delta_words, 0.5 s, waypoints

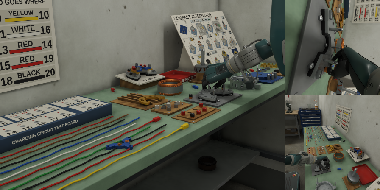R 266 351 1361, -10 66 75, -99 0 -13, 13, tips 15 27 125, 15 67 126, 7 44 74, -9 40 66, -22 39 60. Base. Camera 368, -1 27 96, 100 4 0

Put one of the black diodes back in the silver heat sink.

R up 54 close 1t501501500i499500500m500500500r500500500l500500500 B500500500
